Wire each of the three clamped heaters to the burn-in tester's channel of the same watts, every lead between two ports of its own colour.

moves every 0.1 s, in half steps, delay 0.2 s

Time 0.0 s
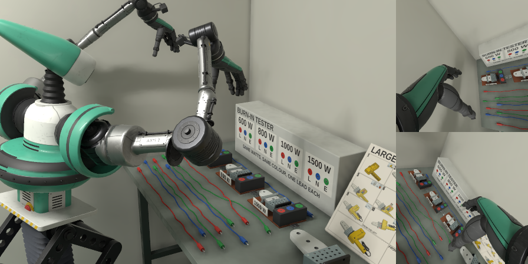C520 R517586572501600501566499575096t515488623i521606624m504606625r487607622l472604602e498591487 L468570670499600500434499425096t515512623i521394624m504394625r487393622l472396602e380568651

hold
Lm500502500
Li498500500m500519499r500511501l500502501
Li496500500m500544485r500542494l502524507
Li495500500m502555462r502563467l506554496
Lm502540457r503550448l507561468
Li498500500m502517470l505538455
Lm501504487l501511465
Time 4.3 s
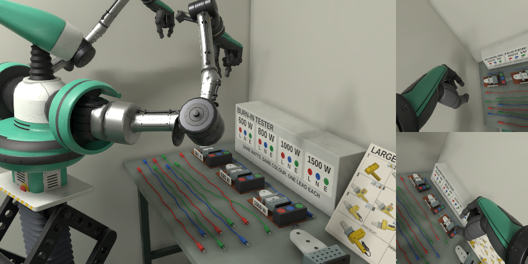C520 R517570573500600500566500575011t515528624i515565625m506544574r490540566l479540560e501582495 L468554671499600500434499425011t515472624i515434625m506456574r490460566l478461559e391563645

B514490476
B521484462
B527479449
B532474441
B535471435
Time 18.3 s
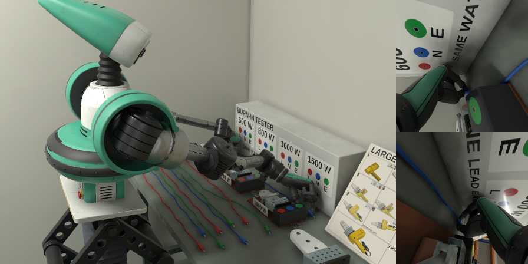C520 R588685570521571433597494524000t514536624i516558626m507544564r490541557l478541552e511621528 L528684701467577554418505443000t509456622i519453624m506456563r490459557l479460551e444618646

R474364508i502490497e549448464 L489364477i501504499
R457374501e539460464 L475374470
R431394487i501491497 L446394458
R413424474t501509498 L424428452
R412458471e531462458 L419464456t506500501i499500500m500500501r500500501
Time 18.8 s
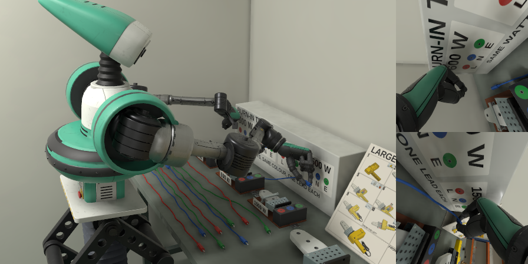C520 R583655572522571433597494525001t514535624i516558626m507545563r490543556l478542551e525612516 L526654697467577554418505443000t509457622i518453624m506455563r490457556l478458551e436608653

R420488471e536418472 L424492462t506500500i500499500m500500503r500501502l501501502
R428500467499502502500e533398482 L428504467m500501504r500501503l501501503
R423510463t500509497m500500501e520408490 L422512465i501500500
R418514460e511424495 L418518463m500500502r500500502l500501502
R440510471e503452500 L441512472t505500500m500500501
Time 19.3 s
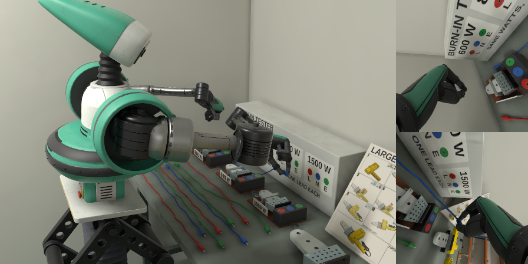C520 R563646565523571434596493525001t514535625i516558626m507545563r490543556l478542551e533599506 L507645686467577554418505443000t509458623i518452624m506456565r490458558l479459553e418602657

R472504484e500482503 Lm500500501
L497502498
Rt500506498i501494498r500499501l501499501
R502498501499502502500t500505499i501495499m500499502r500499502l501499502 L502500501500500500500i500499500
Rm500499503r500499503 Lt504500500
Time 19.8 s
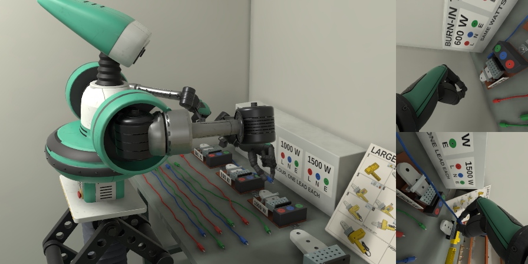C520 R551648559522571433597494525001t514535624i516558626m507545563r490543556l478542551e534588505 L495647681467577554418505443000t510458622i519452624m506456568r490458560l478460555e408597657

Rm500499503r500499503l500499502
Rm500500502l500499502
R502500501 L501502498i501499500
R514500501e500488500 L519504494t504503501i500496502m500500501r500501501l501500501
R531500498e500476500 L541508488500498500500t504509502i500489503m500500504r500502503l501501502
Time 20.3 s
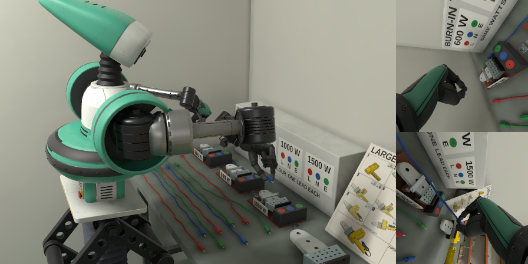C520 R551648559521571433597495524001t514535625i516559626m507544567r490541559l478540554e534588506 L495647681467577554418505443000t510458622i519452624m506456568r490458560l478460555e408597657

R541500491e501464496 L563512482t503514502i498484502m500500506r500502504l501502503
R545502483e502464487 L576520477500498500500i498487500m500500505l500501503
R543500475e505476479 L584524472500496500500i498491499r500500502
R541498471e507484470 L587528472501496498500t501502500i498496499r500500502
R538500468 L587534472501496498500t501500500l500499501
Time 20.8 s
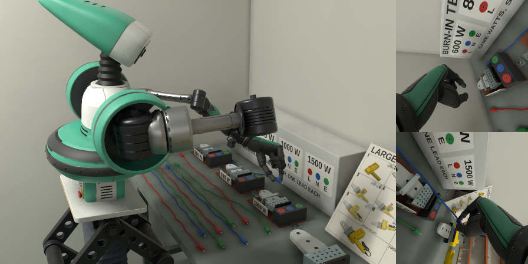C520 R559648558521571433597495524001t514535625i516559626m507544567r490541560l478540554e534582505 L507650678466578553419505442009t513471624i518438627m506456573r490460564l479462558e420604656

R536498467 L583538474501496498500r500499501
R533502465 L575548475501496498500
R533500465 L567556479501496498500i499500500
R533500465 L553560484e556520467
R533498465 L537558490501498498500
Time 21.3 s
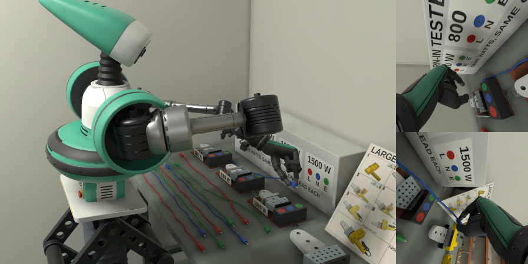C520 R569648550521571433597495524001t514535625i516559626m507544567r490541560l478540554e536580497 L528659671464577552421505439012t514472624i516434626m506456574r490460566l479461559e443614649

R532498466 L521550495t501499500
R528498468 L508544496
R518500479 L500528500498500499500
L500512500
L500502500
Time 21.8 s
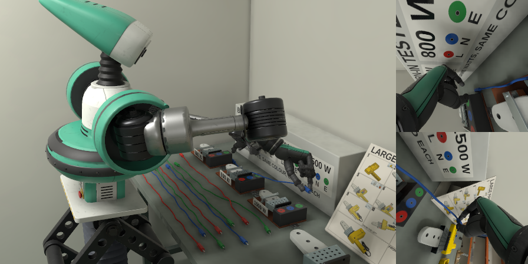C520 R577648541521571433597495524001t514535625i516559626m507544567r490541560l478540554e537580489 L537673668463577552422506437011t515472624i515434626m506456574r490459566l479461559e452619641

hold
R498498499
hold
L497498500
R500500500 L494498501
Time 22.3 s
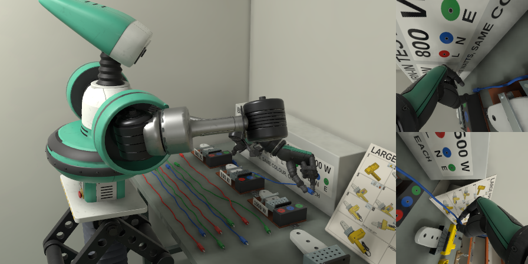C520 R578648540521571433597495524001t514535625i516559626m507544567r490541560l478540554e537580488 L537675668464578551423505437011t515471624i515434626m506456574r490460566l479461559e453620641

hold
hold
hold
R509500491e499492494
R520500483
R525498479
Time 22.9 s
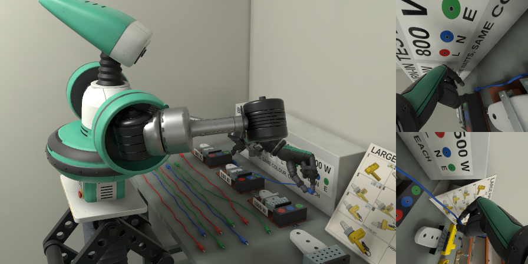C520 R578648540521571433597494524001t514535625i516559626m507544567r490541560l478540554e537580488 L536675668464578551423505437011t515471624i515434626m506456574r490459566l479461559e452619641

R524500480
R515498486
hold
hold
hold
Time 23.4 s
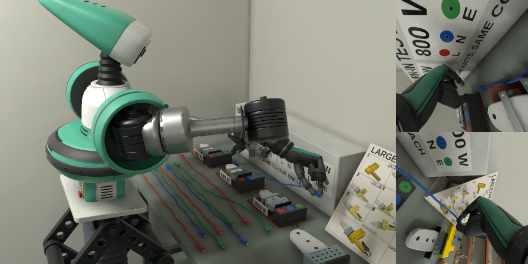C520 R583648535521571433597495524001t514535625i516559626m507544567r490541560l478540554e537579485 L536675668464578551423505437011t515471624i515434626m506456574r490459566l479461559e452619641

hold
L500502497500504500500
R500500500 L497512490500524500500
L493526485500546500500
L492534487500560500500
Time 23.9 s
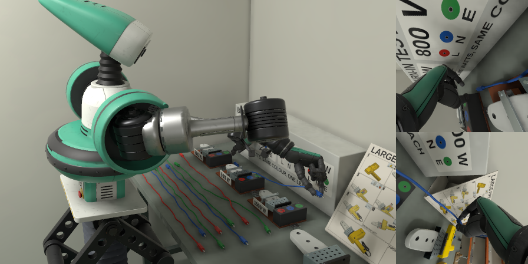C520 R583648535521571433597495524001t514535625i516559626m507544567r490541560l478540554e537579485 L537675668465578552421505439011t515471624i515434626m506456574r490459566l479461559e452619641

L493536490498562499500
L495534496498548499500
L498532499498528499500
L500528500500512500500
L501520498500504500500
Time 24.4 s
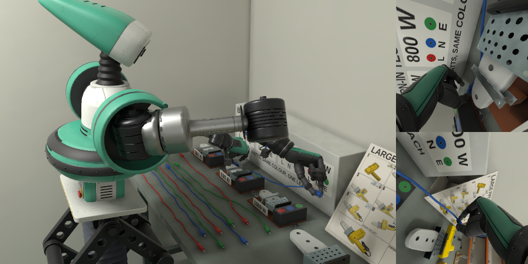C520 R583648536521571433597494524001t514535625i516559626m507544567r490541560l478540554e537579485 L536683666491578562402505480011t515471624i515434626m506456574r490459566l479461559e438619648

L501510498
hold
L499502502
hold
Lt502498501i500504500
L499504502t502496501i501506500
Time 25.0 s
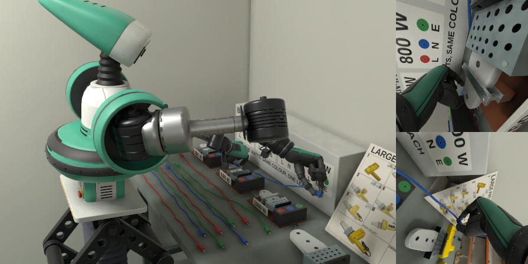C520 R583648535521571433597494524001t514535625i516559626m507544567r490541560l478540554e537579485 L536687665493578562402505483011t513471624i515434626m506456574r490459566l479461559e437620648

L499506502i501507500
Lt502494500i501507500
Lt502493500i500506500
Lt503492499i501508499
Lt503496499i501505499
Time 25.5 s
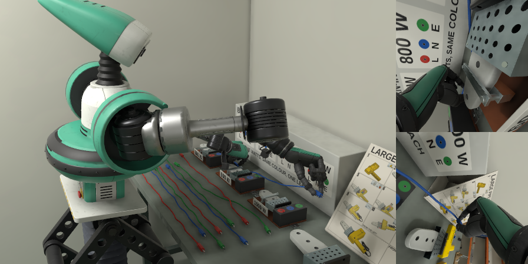C520 R583648535521571433597494524001t514535625i516559626m507544567r490541560l478540554e537579485 L536687665494578562402506483004t513468625i516441627m506456574r490459566l479461559e437620647

Lt503490497i502511496m500500499r500500499l500500499
Lt504483494i503518493m500500497r500500497l500500497
Lt504479492i504522490l501500497
Lm500500497r500500497
Li504522491m500500497r500500497l501499498
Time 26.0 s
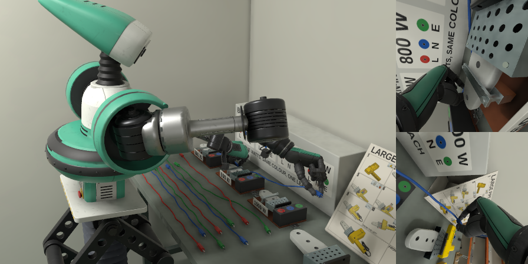C520 R583648535521571433597494524001t514535625i516559626m507544567r490541560l478540554e537579485 L537687665494578562402506483001t513465625i516443626m506456572r490459564l478461557e437620647

R499500504 L497500500t503483494i503520492m500500497l500500498
R495500511 L497480500t503485496i503517494m500500497r500500497l500500498e497484510
R489498519 L497452500t503487496i503516494m500500497r500500497l500500498
R482498524 L499422502t503491498i502510497m500500497l500499498
R474496526 L498406499t502493498i501507498m500500497r499499498
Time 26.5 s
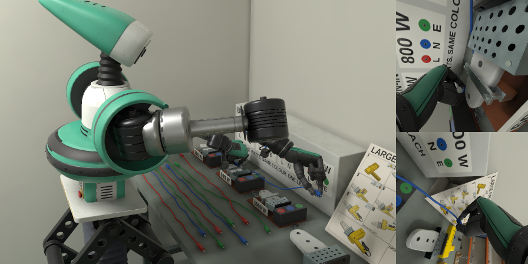C520 R582648537521571433597494524001t514535625i516559626m507544567r490541560l478540554e537579485 L536684665494578562402506483001t513466625i516444626m506456568r490460560l479460554e437619648

R465494524 L498400499m500500499r499498500
R459494522e497492520 L495400496m500500501l500500501
R454492516 L489400495i501507498r500500501
R451492509 L480404490m500500502r500500501
R455490504 L463416480t502491498i501508498
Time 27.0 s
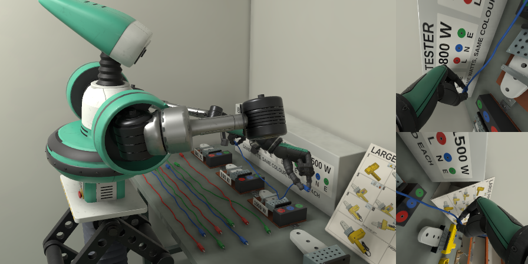C520 R576647542521571433597494524001t514535625i516559626m507544567r490541560l478540554e537579490 L536663665494578562402506483002t513467625i516444626m506456565r490458558l478459553e433611653

R460492498 L442436470i502509497e457466515
R464492496 L425466460t502490498i502510497m500500499r500500499e443468513
R469492495 L417492457t502489497i502511496m500500498l500500499
R474492496 L421508459t502488496m500500497r500499498
R481496496 L436514468r500499498l500499498
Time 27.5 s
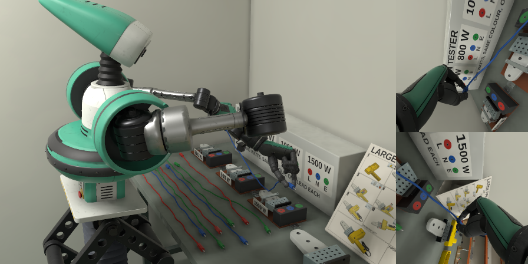C520 R564645543521571433597494524001t514535625i516559626m507544567r490541560l478540554e537578491 L522645658494578562402506483002t513467625i517444626m506456567r490458559l478459554e424602656

R490498497 L466510482t502489497m500499498r500499498
L489504495i501510497
Lt502492498i501507498
Lt502493498i501506498m500501502r500501501l501501501
Li501507498m500501503r500501502l501501502
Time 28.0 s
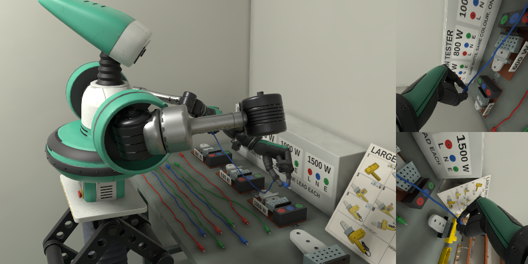C520 R560644542521571433597494524001t514535625i516559626m507544567r490541560l478540554e537577491 L512646653494578562402506483002t513466625i516444626m506455564r490457557l478458551e414600657

Lm500501503r500501503l501501503
R489496522513504499500e497486515 L509496519m500500502
R477492552528512498500e494482532 L523490546
R467488575542520496500e492478539 L533490566502508501500
R466490581554524494500e492486534 L538496570502520504500
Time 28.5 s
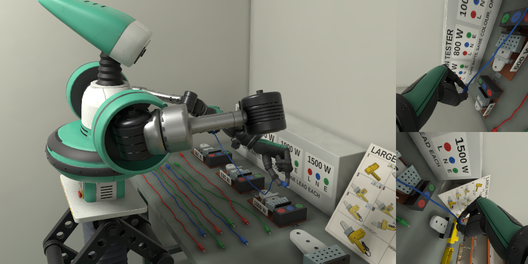C520 R559644545520575436597493522001t514535625i516559626m507544567r490541560l478540554e536577491 L513646655493578562402505482002t514467625i516444626m506456567r490459560l479460554e414600657

R467492575559524494500 L533500556504534508500
R471494568561524495500 L523500536505548511500
R471498560561526495500 L515502521505556514500
R472500559561526495500 L510502517506558512500
R472506559561526495500e502526504 L510504517506558512500t501492498i501508497
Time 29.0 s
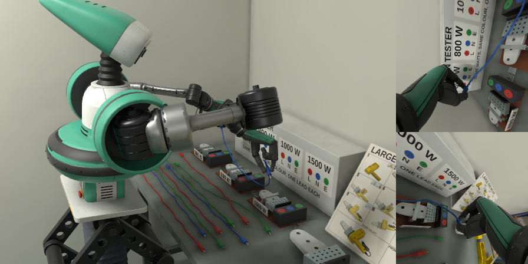C520 R551643566514596475599484496001t514535625i516559626m507544567r490541560l478540554e535575498 L521646669505577564400498509002t514467625i516444626m506456567r490458560l479460554e413598657

R474508560561526495500e500528510 L510504517507558515500
R472512562561526495500e498534516 L511504518507558515500
R472518562561524495500e497548518 L513504517507560515500l500500499
R472526562559524494500e494560522 L514506515507560515500
R472534566559526494500e487574528 L514508515507558515500
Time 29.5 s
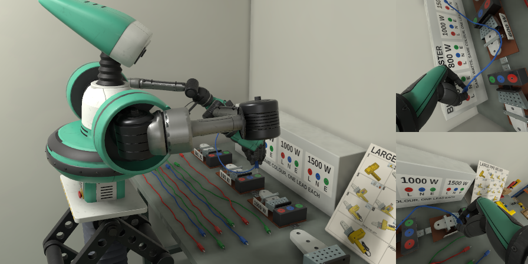C520 R544645583519595524593490466001t514535625i516559626m507544567r490541560l478540554e536583500 L525647673528575560419485556002t513467625i516444626m506456567r490459560l479460554e410594657

R475548566559524494500e477600528 L517508517505558514500
R477564565556522494500e465622524 L520510517505558514500
R486572549540516497500e461618516 L527516517505544511500
R496564532521508498500e461596509 L536520519504524505500t502493498i501507498
R502544514e473558500 L529516514l500500501
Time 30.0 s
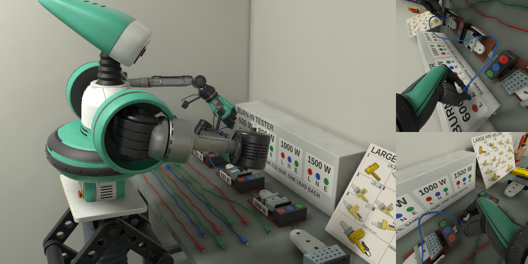C520 R538656602532572561584509446001t513535625i516559626m507544567r490541560l478540554e531605507 L530649677546577544458474587002t513467625i516444626m506456567r490459560l478460554e419597658

Rt501507498i501494498m500500501e488524499 L514504505500502500500
R498502499t501506498 Li501507498
Lm500500501
Rt501505498
hold
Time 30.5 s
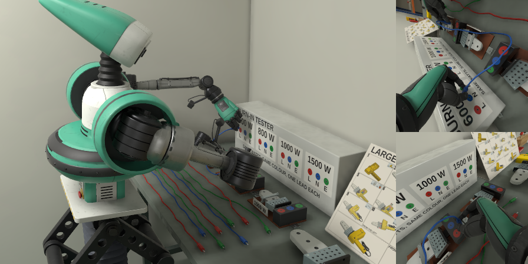C520 R538663605533569565583511445001t513535624i516559626m507544568r490541560l478540555e525618508 L535652679547577542465473590002t513467625i516444626m506456567r490459560l478460554e428599657

R507500508 L500508503502500501500
R517496527502502501500e482518514 L503528510
R524498542e472532522 L507544518
R523508544502500501500e469534522 L515540521
R516514532502500501500e475526517 L517528517
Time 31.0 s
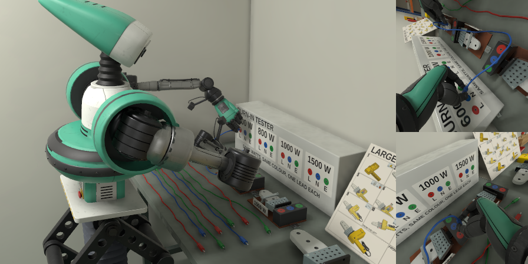C520 R540663608533568565582512445001t513535624i516558626m507544568r490541560l478540555e524619509 L535655681547577542465473589002t513467625i516444626m506456568r490459560l478460554e428600656

R509508514t501507498e486514509 L511510508
Rt501506499i500495499
L500498497
hold
Ri501494498
